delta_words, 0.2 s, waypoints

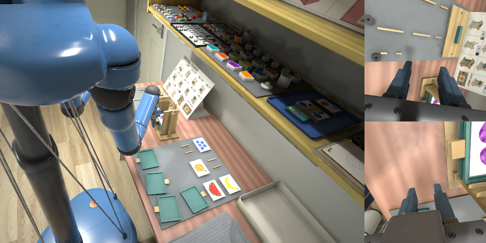R -41 856 951, 0 100 1, 91 -1 41, 31. L -237 744 1190, 41 85 33, 79 -52 34, 46. Base. Camera 954, 11 64 76, 99 -17 0

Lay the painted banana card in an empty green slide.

R right 27 down 4 near 41 tipnear 1 ccw 1 open 40 L right 1 tipaway 0 B500500500
